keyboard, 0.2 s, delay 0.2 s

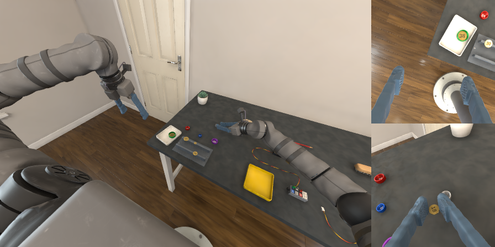R 217 536 551, -48 56 68, 82 1 57, 17. L -226 336 428, 7 98 19, 94 0 -34, 98. Camera 592, 0 68 73, 100 0 0

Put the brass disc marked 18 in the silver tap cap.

R> d1 w1 x2
